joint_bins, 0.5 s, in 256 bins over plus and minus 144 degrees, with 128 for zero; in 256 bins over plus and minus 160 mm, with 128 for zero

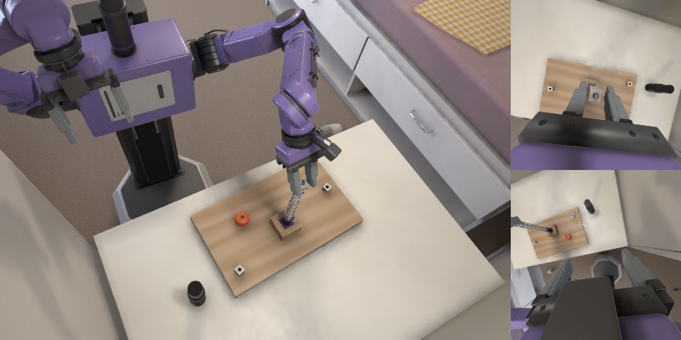R joints 156 24 78 71 -2 -132 99, 427 -101 473, 38 10 -92, 2 -99 -10, 94. L joints 140 39 61 78 78 101 9, 608 264 296, 43 5 -90, 13 -99 0, 34. Torso joints 719. Base. Camera 895 -52 1042, -42 27 -87, 41 91 8

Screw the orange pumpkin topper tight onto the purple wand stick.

128 128 128 128 128 128 128 255 132 131 128 137 127 130 134 163 128 128 128 128
